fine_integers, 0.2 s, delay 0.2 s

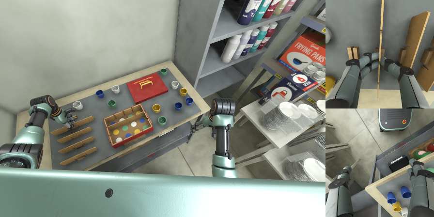R 402 -215 1009, 0 0 -100, 0 100 0, 126, tips 0 -75 146, 12 74 147, -12 74 147. L 446 581 917, 0 0 -100, -87 -49 0, 0, tips 0 7 145, 12 -7 146, -12 -7 146. Base. Camera 122 5 1676, 52 2 -85, 4 -100 0
40193,-21518,100871,-2,-31395,6,12610,0,-7492,14557,1151,7366,14673,-1152,7366,14673,44636,58133,91727,27131,-15771,18,0,0,693,14480,1152,-732,14619,-1151,-727,14594,0,0,0

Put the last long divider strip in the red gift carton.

40189,-21511,100879,-2,-31398,-4,12610,0,-7487,14559,1151,7361,14675,-1152,7361,14675,44620,58064,94808,27131,-15770,20,0,0,-1332,13290,1152,1018,13764,-1151,860,13784,13,3,1
